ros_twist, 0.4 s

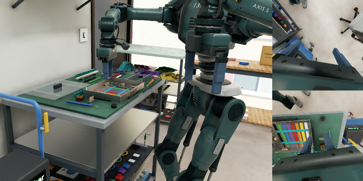R 470 -36 981, -1 0 -100, 55 83 -1, 39. L 360 478 1089, 0 0 -100, 0 100 0, 110. Base. Camera 725 993 1251, -34 -89 -30, -94 34 4

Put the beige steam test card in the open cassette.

right_twist: {linear: {x: 0.124, y: -0.061, z: -0.151}, angular: {x: -0.01, y: 0.00, z: -0.38}}
right_gripper: {position: 0.039}
left_twist: {linear: {x: 0.000, y: 0.000, z: 0.000}, angular: {x: 0.00, y: 0.00, z: 0.00}}
left_gripper: {position: 0.110}
cmd_vel: {linear: {x: 0.000, y: 0.000}, angular: {z: 0.000}}
